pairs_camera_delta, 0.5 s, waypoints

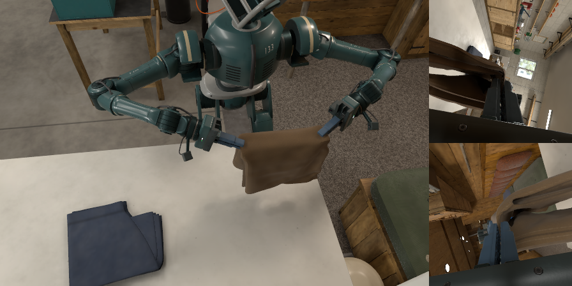R 71 2 917, 95 31 9, -24 51 82, 4. L 320 -29 948, -76 62 -20, -15 -46 -88, 4. Base. Camera 1086, 0 -58 -82

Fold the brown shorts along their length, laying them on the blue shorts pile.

R: position x=-1 y=+0 z=+0 rotation rx=+0.0 ry=+0.1 rz=-0.1 grip=-4 | L: position x=+1 y=+0 z=+0 rotation rx=+0.0 ry=+0.0 rz=-0.1 grip=-4 | base forward=+0 left=+0 turn_left=+0.0
